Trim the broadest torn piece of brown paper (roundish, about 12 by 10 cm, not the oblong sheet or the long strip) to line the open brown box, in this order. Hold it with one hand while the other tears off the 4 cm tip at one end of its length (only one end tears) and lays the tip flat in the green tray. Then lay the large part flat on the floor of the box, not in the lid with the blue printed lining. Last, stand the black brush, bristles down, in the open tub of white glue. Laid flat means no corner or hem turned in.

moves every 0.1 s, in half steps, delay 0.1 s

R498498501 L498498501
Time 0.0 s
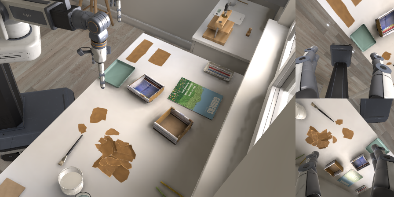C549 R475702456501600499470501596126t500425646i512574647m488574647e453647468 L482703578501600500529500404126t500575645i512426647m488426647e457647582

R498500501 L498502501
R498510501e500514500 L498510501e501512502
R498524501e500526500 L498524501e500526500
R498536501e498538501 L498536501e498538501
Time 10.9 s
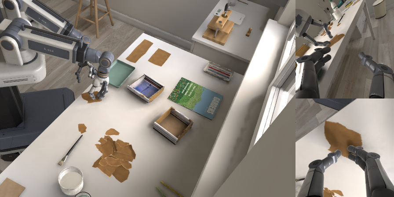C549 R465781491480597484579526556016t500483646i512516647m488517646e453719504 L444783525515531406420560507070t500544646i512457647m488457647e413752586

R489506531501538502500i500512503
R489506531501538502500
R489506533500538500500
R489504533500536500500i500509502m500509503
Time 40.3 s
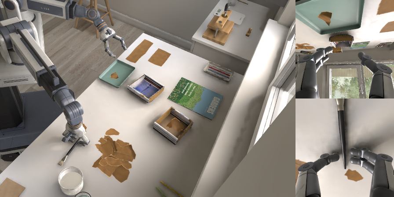C549 R452786419499600500409499541022t500480629i512519630m488519630e436722438 L490749550565556449567491574068t500542646i512462647m488451647e425713586

R498496501t500500501
Ri500501501m500500501
hold
hold
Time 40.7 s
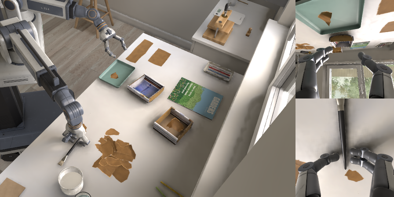C549 R452786419500600500409500541022t500480629i512519631m488519631e436722438 L490749550565556449567491574068t500542646i512462647m488451647e425714586

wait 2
Rt500505500i500495500m500495500
hold
Ri500495500m500495500
Rt500503500i500495500m500495500
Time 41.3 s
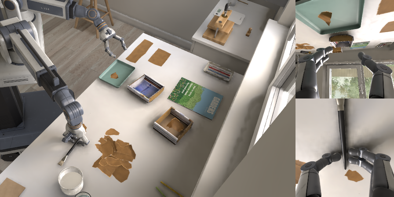C549 R452786419500600500409500541014t500484629i512515631m488515631e436722438 L490749550565556449567491574068t500542646i512462647m488451647e425713586

R499498503t500503500i500495500m500495500
Rt500503500i500495500m500495500
Rt500503500i500495500m500495500
R500500500t500504500i500495500m500495500
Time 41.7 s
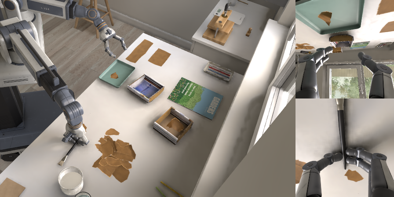C549 R452786420500600500409500541005t500487629i512510631m488509631e436722439 L490749550565556449567491574068t500542646i512462647m488451647e425713586

Rt500499500i500499500m500497500
Rt500501499i500499499m500499499
Rt500503498i500498498m500498498
Rt500505497i500497498m500497498
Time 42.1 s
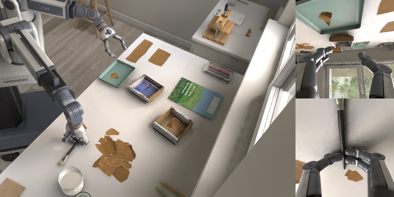C549 R452786419500600500409499541004t500487629i512508630m488508630e436722438 L490749550565556449567491574068t500542646i512462647m488451647e425714586

R498498501
Rt500505498i500496498m500496498
hold
hold
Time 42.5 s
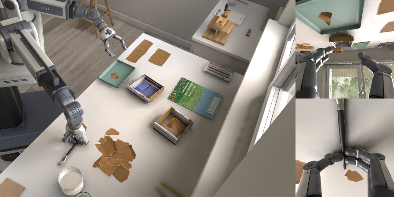C549 R452786419499600500409499541002t500488629i512508630m488507630e436722438 L490749550565556449567491574068t500542646i512462647m488451647e425713586

R498494501
R500488500
R501478502
R499468503
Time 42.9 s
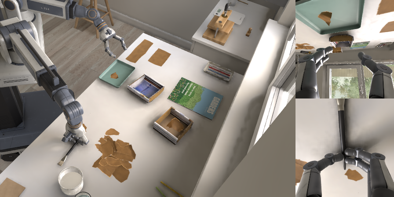C549 R452783420499600500409499541002t500489629i512508630m488507630e436720438 L490749550565556449567491574068t500542646i512462647m488451647e425713586

R498454501
R498444501
R498446501
R499460503
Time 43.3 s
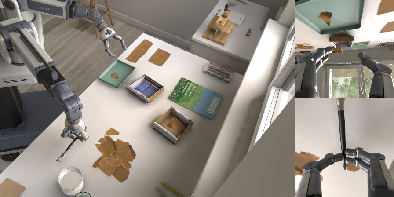C549 R452774419500600500409500541002t500489629i512508630m488507630e435712439 L490749550565556449567491574068t500542646i512462647m488451647e425713586

R500478500
hold
hold
hold
R501488496501502497500
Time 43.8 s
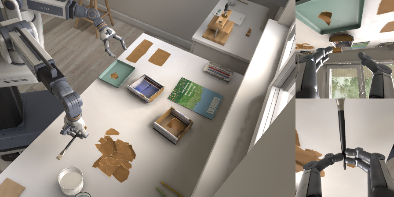C549 R452771419499600500409499541002t500489629i512508630m488507630e436710439 L490749550565556449567491574068t500542646i512462647m488451647e425713586

R505476488505506494500
R507458477510510491500
R513444467514512485500
R515432455517516482500
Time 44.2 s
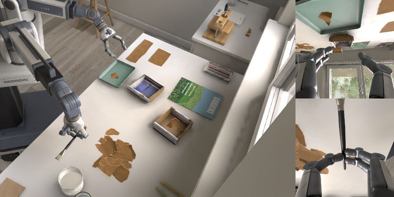C549 R454765416505600505411502546002t500489629i512508630m488507630e434704431 L490749550565556449567491574068t500542646i512462647m488451647e425713586

R518426450519518481500
R519426446523520478500
R520430443524520476500
R521436439523520474500
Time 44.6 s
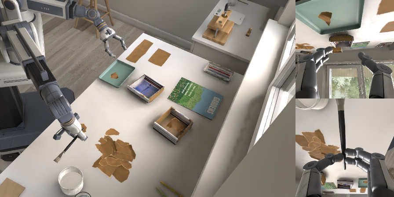C549 R458750405521596519419507558002t500489629i512508630m488507630e431693413 L490749550565556449567491574068t500542646i512462647m488451647e425714586

R524444436525520471500
R526456429526522469500
R526468427525520467500
R525480432523518468500
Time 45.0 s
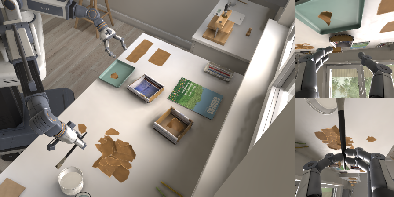C549 R465738389547582532432511573002t500489629i512508630m488507630e426692392 L490749550565556449567491574068t500542646i512462647m488451647e425713586

R521490441522516470500
R516496457516512478500
R508496472508508487500
R503496489504504492500
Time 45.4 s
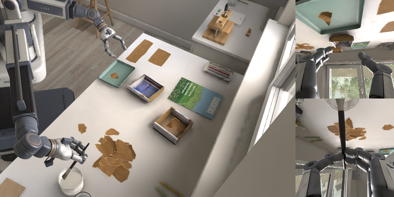C549 R469737379562569537440511579002t500489629i512508630m488507630e422697380 L490749550565556449567491574068t500542646i512462647m488451647e425713586

hold
R499498503
hold
hold
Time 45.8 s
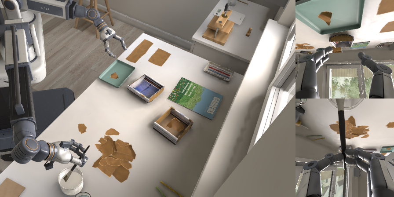C549 R470737378564568537441512580002t500489629i512508630m488507630e421698379 L490749550565556449567491574068t500542646i512462647m488451647e425713586

R501502502
R499510503
R499520503
R497530503
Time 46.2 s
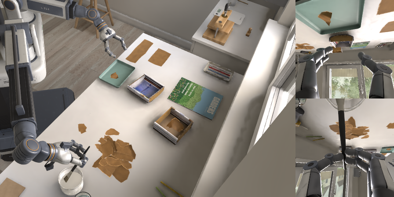C549 R470740378564568537441512580002t500489629i512508630m488507630e421700380 L490749550565556449567491574068t500542646i512462647m488451647e425713586

R499540503
R499546503
R499546503
R498544501
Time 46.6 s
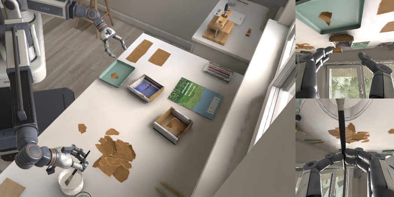C549 R470750378564568537441512580002t500489629i512508630m488507630e421709380 L490749550565556449567491574068t500542646i512462647m488451647e425713586

R498538501
R498532501
R499524503
R499516503
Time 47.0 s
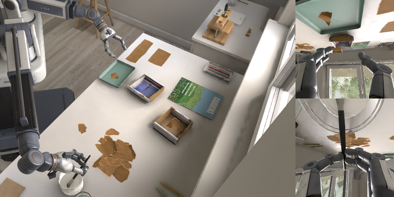C549 R469758378564568537441512580002t500489629i512508630m488507630e421715380 L490749550565556449567491574068t500542646i512462647m488451647e425713586

R499508503
R498504501
hold
hold
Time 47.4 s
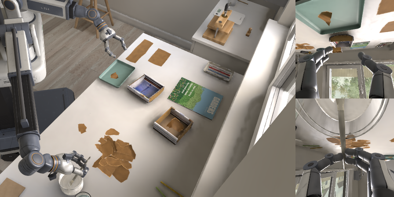C549 R469760378564568537441512580002t500489629i512508630m488507630e421717380 L490749550565556449567491574068t500542646i512462647m488451647e425713586

hold
Rt500503498i500497499m500497499
Rt500501500i500499500m500499500
Rt500499500i500501500m500501500
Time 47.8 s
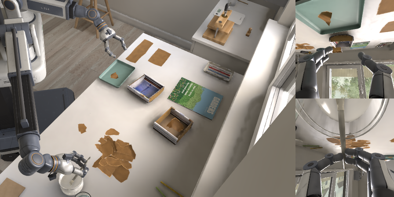C549 R469760378564568537441512580002t500488629i512508630m488508631e421717380 L490749550565556449567491574068t500542646i512462647m488451647e425713586

Rt500497500i500502500m500502500
Rt500496500i500504500m500504500
Rt500494500i500507500m500508500
Rt500489501i500513500m500513500
